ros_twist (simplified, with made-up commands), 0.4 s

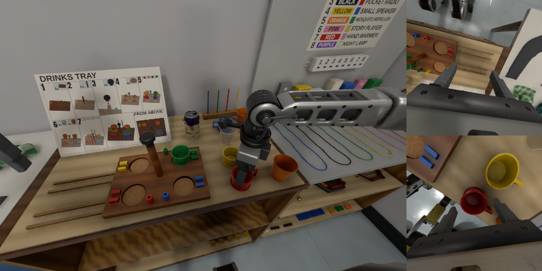R 352 -195 81, 1 0 -100, 79 -61 1, 82. L 345 300 242, 0 0 -100, 0 100 0, 76. Base. Head -13 41. Camera 122 -18 445, 73 -17 -66, -22 -98 0

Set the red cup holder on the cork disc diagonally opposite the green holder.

right_twist: {linear: {x: -0.004, y: -0.002, z: -0.001}, angular: {x: 0.00, y: 0.00, z: 0.00}}
right_gripper: {position: 0.082}
left_twist: {linear: {x: 0.000, y: 0.000, z: 0.000}, angular: {x: 0.00, y: 0.00, z: 0.00}}
left_gripper: {position: 0.076}
cmd_vel: {linear: {x: 0.000, y: 0.000}, angular: {z: 0.000}}
head: {pan: 0.00, tilt: 0.00}
